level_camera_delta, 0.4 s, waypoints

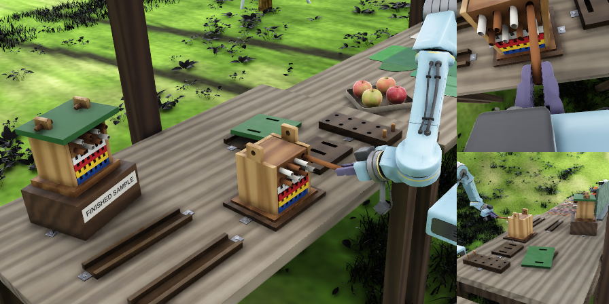R 212 636 1060, -65 43 63, 69 -1 72, 11. Base. Camera 771, -4 47 88, 100 8 0

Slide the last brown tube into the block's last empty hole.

R492500506499501499497 B500500500
